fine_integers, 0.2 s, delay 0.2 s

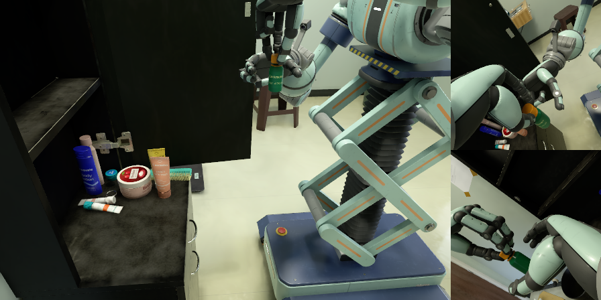R 417 210 365, 0 100 0, 100 0 0, 74, tips 15 2 125, 23 92 125, 6 90 125, -10 40 66. L 420 226 406, 2 -7 -100, -25 97 -7, 13, tips 15 -32 124, 24 -61 126, 6 -60 125, -10 -43 56. Camera 557 781 540, -6 -85 -52, -100 7 0
41746,21013,36536,-12141,-12121,-12120,7392,1530,239,12450,2321,9218,12519,582,9044,12540,-956,4037,6621,41964,22640,40616,-3932,31050,-1107,1322,1540,-3216,12401,2431,-6050,12575,641,-6025,12480,-995,-4297,5557

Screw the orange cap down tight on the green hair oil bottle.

41759,21616,36541,-12147,-12118,-12121,4391,1531,1833,12462,2393,7612,12533,630,7594,12546,-950,4043,6671,41963,22782,40623,-3907,30879,-1861,0,1812,-4893,11818,2165,-4934,12162,605,-5375,12197,-991,-4238,5604
